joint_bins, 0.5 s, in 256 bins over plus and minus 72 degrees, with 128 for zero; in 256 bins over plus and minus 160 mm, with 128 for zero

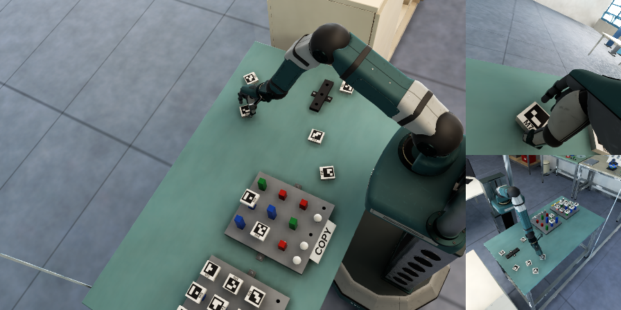R joints 4 59 97 -17 27, 683 -18 29, 14 26 -95, 90 -43 1, 37, tips 15 11 124, 15 83 125, 6 43 74. Torso joints 755. Base. Camera 86 622 1322, 36 -31 -88, -82 -55 -15

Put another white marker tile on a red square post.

123 127 124 134 50 104 128 128 128 128 128 128 128 128 128 128 128 128 128
